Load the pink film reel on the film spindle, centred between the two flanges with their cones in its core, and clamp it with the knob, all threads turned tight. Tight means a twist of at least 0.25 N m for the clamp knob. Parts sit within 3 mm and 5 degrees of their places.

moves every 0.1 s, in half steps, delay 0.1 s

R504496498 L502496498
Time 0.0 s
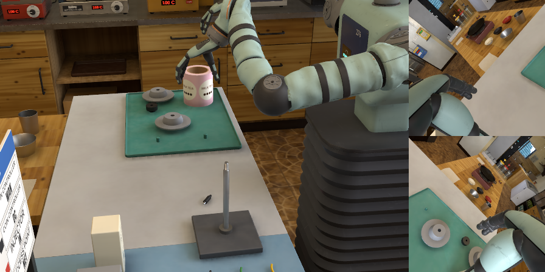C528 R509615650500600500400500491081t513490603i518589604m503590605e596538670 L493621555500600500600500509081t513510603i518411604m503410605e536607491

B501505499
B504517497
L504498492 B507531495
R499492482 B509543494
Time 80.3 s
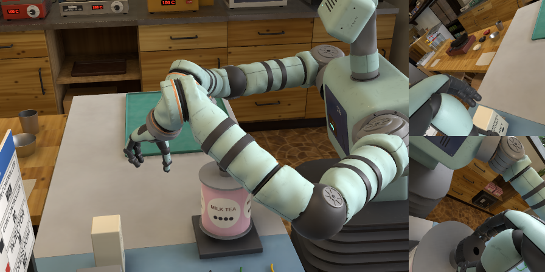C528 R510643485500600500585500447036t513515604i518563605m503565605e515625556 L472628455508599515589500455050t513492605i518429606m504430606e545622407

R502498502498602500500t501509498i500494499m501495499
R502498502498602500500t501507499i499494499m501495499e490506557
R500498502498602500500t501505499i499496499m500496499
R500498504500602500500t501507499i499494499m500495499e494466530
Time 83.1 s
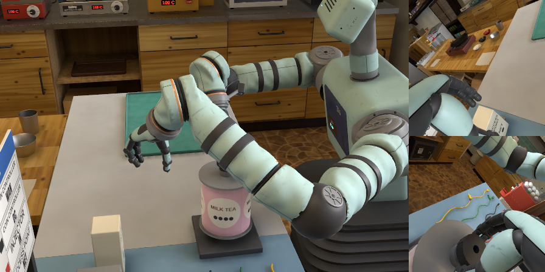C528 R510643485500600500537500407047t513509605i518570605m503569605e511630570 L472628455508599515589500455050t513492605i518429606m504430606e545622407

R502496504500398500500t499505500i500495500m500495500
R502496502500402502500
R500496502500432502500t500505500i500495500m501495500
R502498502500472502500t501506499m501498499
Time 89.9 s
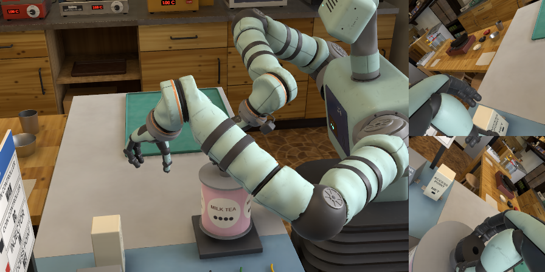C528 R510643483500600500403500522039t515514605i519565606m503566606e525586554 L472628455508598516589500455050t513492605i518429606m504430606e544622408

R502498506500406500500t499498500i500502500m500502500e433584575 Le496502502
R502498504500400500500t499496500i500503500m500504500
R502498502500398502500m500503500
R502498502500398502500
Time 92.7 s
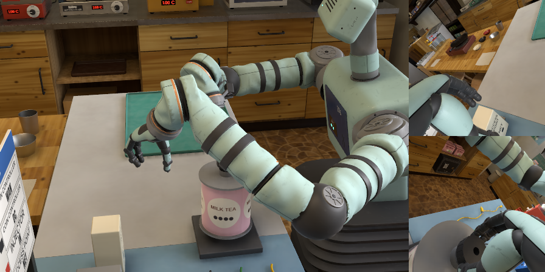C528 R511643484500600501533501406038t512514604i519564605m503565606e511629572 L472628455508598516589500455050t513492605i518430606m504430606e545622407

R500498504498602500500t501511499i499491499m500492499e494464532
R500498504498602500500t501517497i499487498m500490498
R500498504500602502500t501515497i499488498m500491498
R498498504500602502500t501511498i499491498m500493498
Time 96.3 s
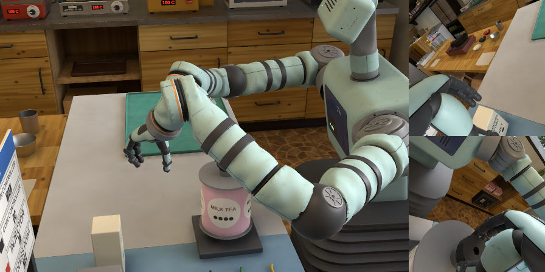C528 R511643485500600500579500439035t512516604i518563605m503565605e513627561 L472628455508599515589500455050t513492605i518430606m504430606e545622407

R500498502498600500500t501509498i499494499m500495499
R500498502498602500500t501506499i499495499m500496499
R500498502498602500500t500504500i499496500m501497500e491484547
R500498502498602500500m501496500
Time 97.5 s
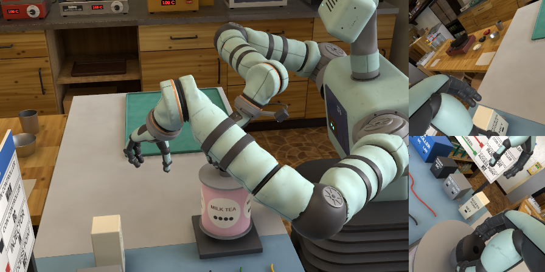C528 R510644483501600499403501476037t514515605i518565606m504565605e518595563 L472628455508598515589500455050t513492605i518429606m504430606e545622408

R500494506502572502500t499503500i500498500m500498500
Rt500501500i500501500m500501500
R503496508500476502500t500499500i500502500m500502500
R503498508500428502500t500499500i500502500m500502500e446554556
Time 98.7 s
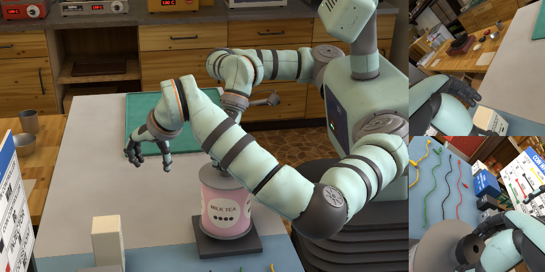C528 R511643484500600501461500408048t514510605i518570605m504570605e510619576 L472628455508599515589500455050t513492605i518429606m504430606e545622407

R500500504500400500500
R502498502500400500500
R502496502500398500500e512506439
R502496504500400500500t500501500i500499500m500499500
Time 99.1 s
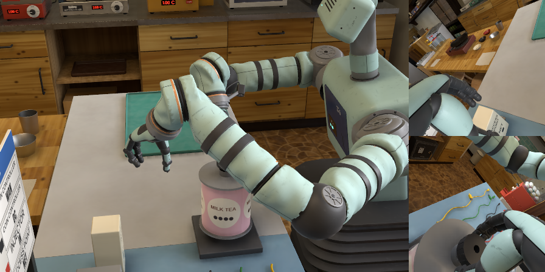C528 R510644485500600500546500411047t513510605i517569605m504569605e512629567 L472628455508599515589500455050t513492605i518429606m504430606e545622407

R500498504500400500500t500505500i500495500m500495500
R500496502500400500500
R502496502500430502500i500495500m500495500
R502498502502472504500t500505499m500498499
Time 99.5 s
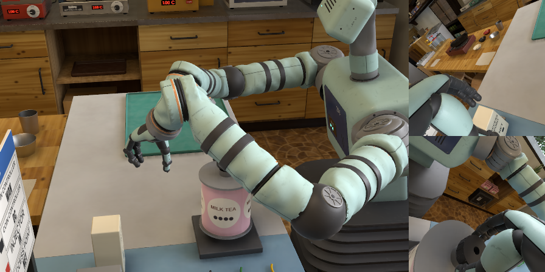C528 R510644484501600499594498466040t513513605i517566605m504566605e517621552 L472628455508599515589500455050t513492605i518429606m504430606e545622407

Rt501521495i500488497m500495498
Rt502535488i500478494m500490497
R502496504t502535487i500477493m500488497
Rt502533489i499478494m500486497
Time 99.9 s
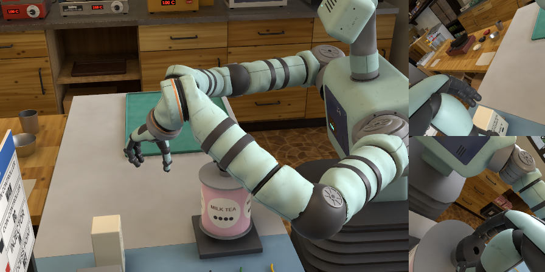C528 R510644485500600500596500472035t514516604i518564605m503565605e517620551 L472628455508599515589500455050t513492605i518429606m504430606e544622407

R504496504500512500500t501525493i499482496m501489498
R504496504500552500500t500519495i499487497m501492498
R504498504500588500500t500514497i499491499m501494499
R502498504498600500500t500510498i499494499m500496499e477544574
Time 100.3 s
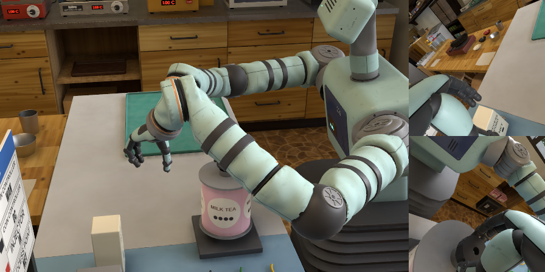C528 R510644485500600500585500447036t513515604i518563605m504565605e514625560 L472628455508598516589500455050t513492605i518429606m504430606e545622407

R502498502498602500500t501508499i499496500m500497500
R502498502498602500500t502505500i499497500
R500498502498602500500e490492553
R500498502498602500500t502507499i499495499m500495499
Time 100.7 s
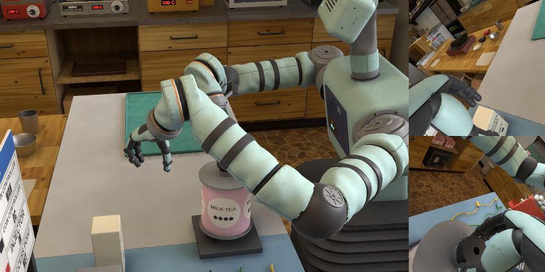C528 R511644484500600500523500403038t512515605i518565606m504566606e511628574 L472628455508598516589500455050t513492605i518429606m504430606e545622407

R500498502500602500500t501508499i499494499e498454522
R500498504500602500500i500493499
R500498504498602502500t500510498i500492499m500494499
R500498504498602502500t500512498i499490499m500493499
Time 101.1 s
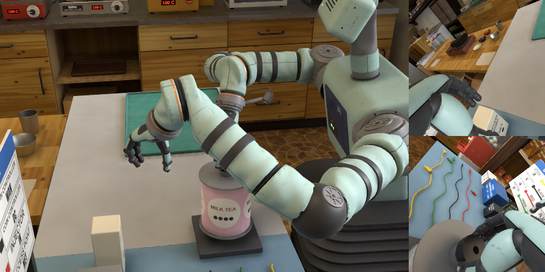C528 R511644484500600500448500414037t514516605i518565605m504566605e511613575 L472628455508598516589500455050t513492605i518430606m504430606e545622407

R498498504500602500500
R498498504500602500500t500511498i499490498
R498496506500602502500t499510498i499492498
R498496506502604502500t499508499i499493499m500496499e562424417
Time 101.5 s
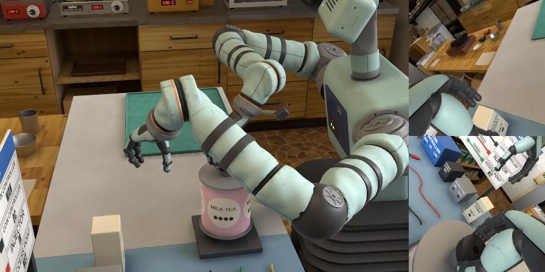C528 R510644483501600500406501466037t515516605i518564606m504565605e516597565 L472628455508598515589500455050t513492605i518429606m504430606e545622408

R500496506502590502500t499506499i499496499m500497499
R500496506500550502500t499502500i500499500m500499500
R503496508500502502500t499500500i500501500m500501500
R503496508502450500500t500499500i500502500m500502500
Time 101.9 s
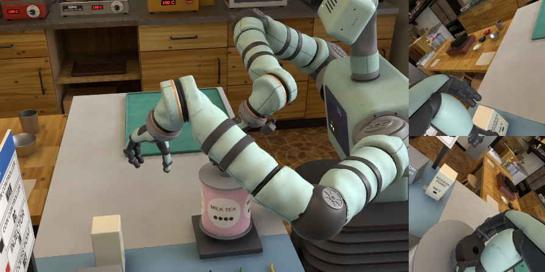C528 R510644483500600500403500525038t515514605i518564605m504565605e528585551 L472628455508598515589500455050t513492605i518429606m504430606e544622408

R502498506502414500500i500502500m500503500
R502498504500402500500t499498500i500502500m500503500e433592577 Le498504502
R502498502498398500500t499497500i500503500m500503500
R504498502500398500500t500497500i500503500
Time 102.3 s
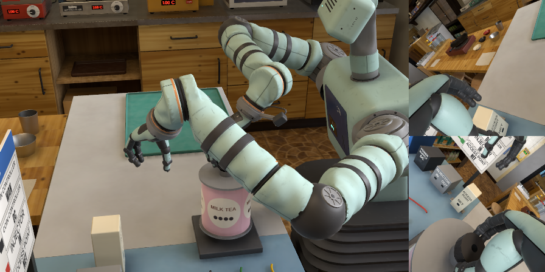C528 R510644484500600501407501462043t515512605i518568605m503568605e514602568 L472628456508599515589500455050t513492605i518429606m504430606e544622408

R502498504500398500500t500498500i500502500
R500496504498398500500t499499500i500500501
R500498504498398500500i500499500e491590519
R500498504500398500500t498499500
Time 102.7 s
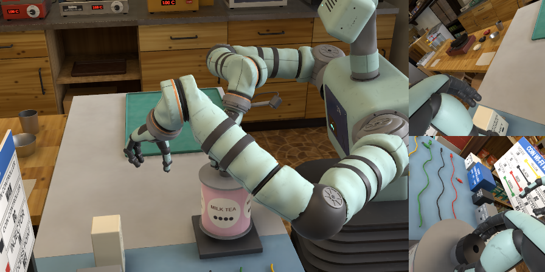C528 R511644484500600501452500412047t515510605i518570605m503569605e511617576 L472628455508599515589500455050t513492605i518429606m504430606e545622407

R500498504500400500500
R502498504500400500500e507536461
R502498504500398500500
R502498502500398500500
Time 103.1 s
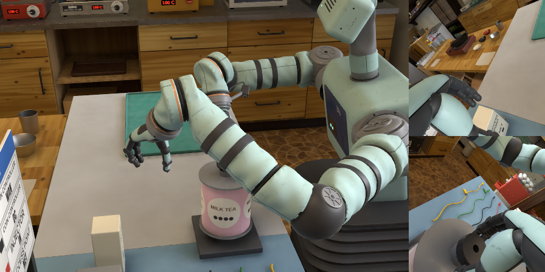C528 R510644485500600500537500407047t513509605i518569605m503569605e511629569 L472628455508599515589500455050t513492605i518429606m504430606e545622407

R502496502500400500500t500504500i500496500m500496500
R500496504500400500500i500495500m500495500
R500498504500412502500t500505500i500495500m500495500
R502498502500450502500t500501500i500499500m500499500
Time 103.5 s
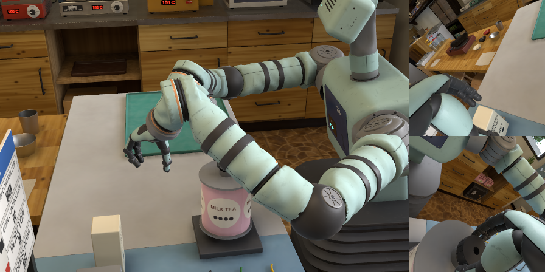C528 R510644485501600499587498451043t513512605i518567605m503567605e515624557 L472628455508599515589500455050t513492605i518429606m504430606e544622407

Rt501513498i500492499m500496499
Rt502528492i499482496m500491498
Rt503539485i499475492m500487496
Rt503533488i499478493m501488496
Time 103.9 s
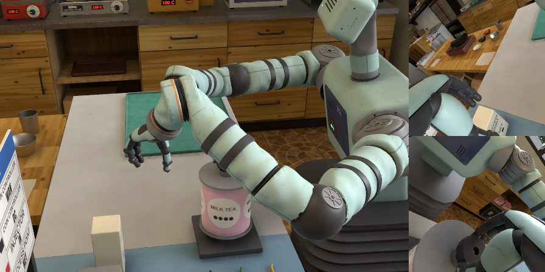C528 R510644485501600499596499472037t513515604i518564605m503565605e517621551 L472628455508599515589500455050t513492605i518429606m504430606e544622408

Rt502528491i500480495m501488497
R504496502502530502500t501520495i500485497m501491498
R504496502502572502500t500514497i500490498m500493499
R502496504500594500500t500510498i499493499m500495499e475546572
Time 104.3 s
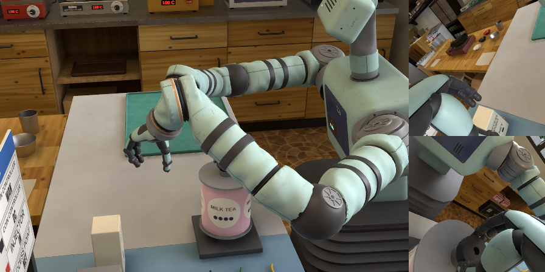C528 R510644485500600500590500455036t513515604i519563605m504564605e514624558 L472628455508598516589500455050t513492605i518429606m504430606e544622408

R502496504498598500500t500508499i499495500m500496500
R500498502498600500500t501505500i499496500m500497500
R500498502498600500500t501504500i499497500
R500498504498600500500t501503499e491486547
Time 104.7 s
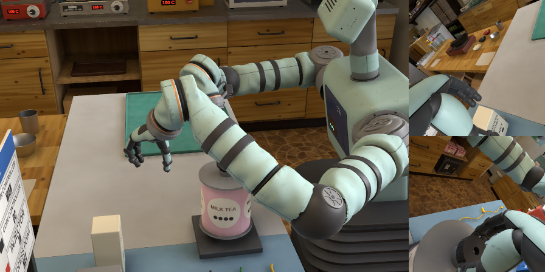C528 R511644484500600500535501406038t513514605i518564606m503565606e511628572 L472628455508599515589500455050t513492605i518429606m504430606e544622408

R500498504498600500500t500502499i499497499m500497499
R500498502498598500500
R500498504500600500500t500506500i499494499m500495499e504434496
R500496504500600500500t501512499i499491499m500493499
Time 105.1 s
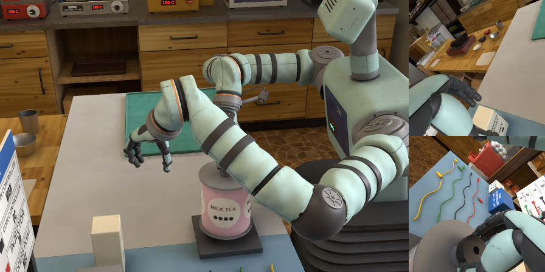C528 R511644484500600500461500408039t513514604i518565605m503566605e510617576 L472628455508598515589500455050t513492605i518429606m504430606e544622408

R500496504500600502500t501520496i499484497m500490498
R498498504500600502500t502524493i499481496m500488497
R498496506500600502500t501519495i499485497m501490497
R498496506500570502500t500508499i500494499m500496499
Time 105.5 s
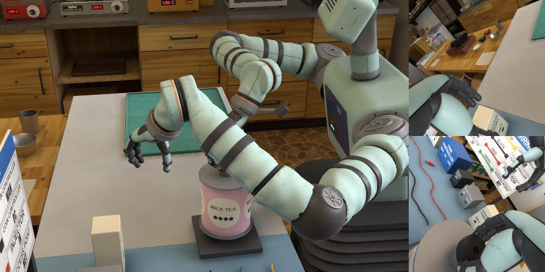C528 R511644483500600500412500452036t514516605i518564605m503565605e514601568 L472628455508598515589500455050t513492605i518429606m504430606e544622408

Rt499500500i500501500m500501500
R501496508502476500500t500499500i500502500m500502500
R503496508502432500500t501499500i499503500m500502500e462574551
R503498508500408500500t500498500i499502500m500503500
